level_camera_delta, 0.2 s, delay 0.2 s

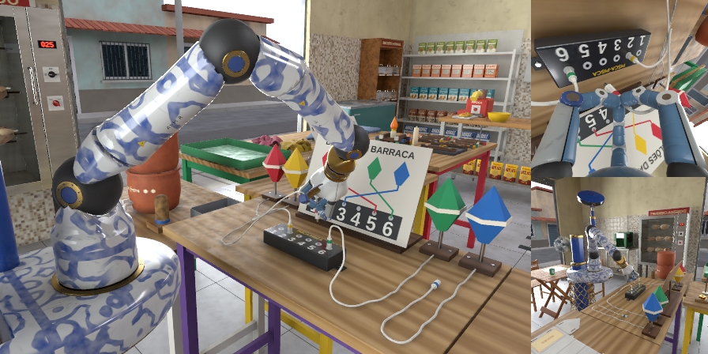R 135 339 910, -17 79 59, -18 -61 77, 2, tips 0 -7 130, 9 4 133, -9 4 133. Base. Camera 1278, 0 27 96, 100 -1 0

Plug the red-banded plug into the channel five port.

R504542494504508501498t500501500i494498496m506497496 B500500500
